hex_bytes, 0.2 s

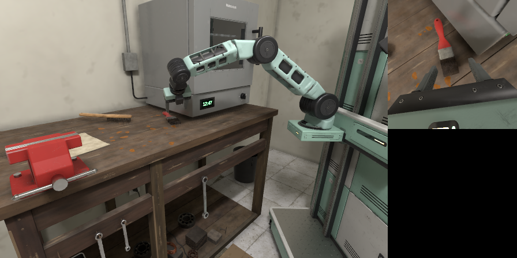R -82 236 961, -11 78 61, 95 -10 30, 75. Camera 1090, 0 33 94, 100 0 0

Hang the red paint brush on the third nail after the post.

8E578B9658D66BD801524
